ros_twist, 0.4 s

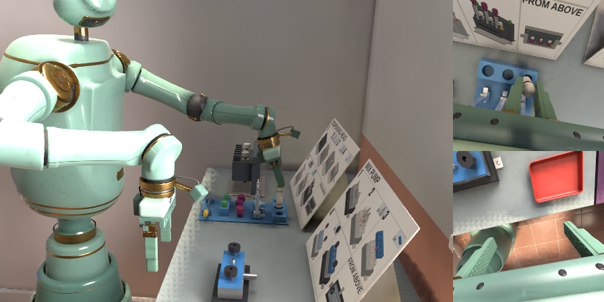R 367 -436 954, 0 0 -100, 0 -100 0, 110. L 624 109 911, 32 -1 -95, -1 -100 1, 18. Base. Camera 562 -1246 1404, -8 96 -28, 100 9 2

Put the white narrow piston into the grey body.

right_twist: {linear: {x: 0.000, y: 0.000, z: 0.000}, angular: {x: 0.00, y: 0.00, z: 0.00}}
right_gripper: {position: 0.110}
left_twist: {linear: {x: -0.032, y: 0.152, z: 0.157}, angular: {x: 0.00, y: 0.00, z: 0.00}}
left_gripper: {position: 0.000}
cmd_vel: {linear: {x: 0.000, y: 0.000}, angular: {z: 0.000}}
